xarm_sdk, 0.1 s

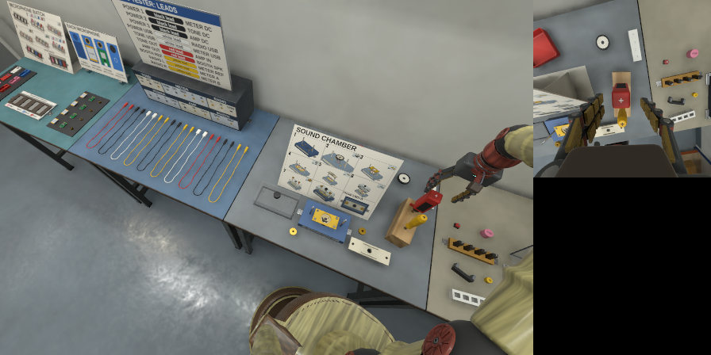R 660 -36 259, 0 0 -100, 6 -100 0, 75. Base. Camera 31 231 987, 38 29 -88, 61 -79 0
arm.set_servo_cartesian([659.7, -36.1, 258.8, 179.7, -0.1, 3.6])
arm.set_gripper_position(481)
base.move(0.0, 0.0, 0.0)

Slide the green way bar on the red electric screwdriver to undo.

arm.set_servo_cartesian([660.5, -36.5, 258.2, 179.8, 0.0, 3.6])
